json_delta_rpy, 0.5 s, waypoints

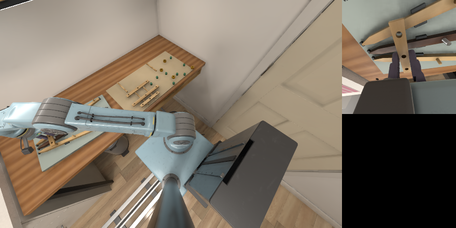R 568 485 948, 0 0 -100, -13 -99 0, 19. Base. Camera -17 140 1546, 30 -32 -90, -72 -69 0

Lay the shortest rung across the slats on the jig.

{"arm": {"position": {"x": -0.1, "y": 0.1, "z": -13.1}, "grip": 0.00}, "base": {"forward": 0.0, "left": 0.1, "turn_left": 0.0}}
